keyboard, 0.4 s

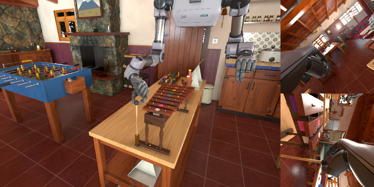R -19 310 656, -32 51 -80, 87 -16 -46, 9, tips 15 30 124, 22 63 125, 5 45 63, -12 43 55, -28 40 51. L 461 205 672, -21 87 -46, 49 50 72, 0, tips 15 -42 124, 21 -52 126, 5 -50 125, -12 -41 60, -27 -39 54. Base. Camera 574, 0 38 92, 100 1 0

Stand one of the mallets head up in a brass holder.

R> d1 f8 s1 x9
